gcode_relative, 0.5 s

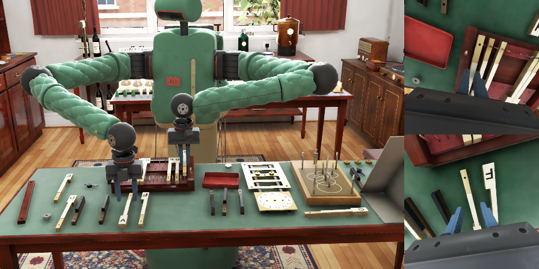R 855 -85 843, 0 0 -100, -13 99 0, 40. L 639 73 881, 0 0 -100, 14 -99 0, 11. Base. Camera 2026 288 1490, -93 -10 -34, -10 99 -1

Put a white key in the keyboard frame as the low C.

T2 G91 G1 X0.2 Y0.1 Z-3.8 A-0.2 B-0.4 C0.5 S0.0
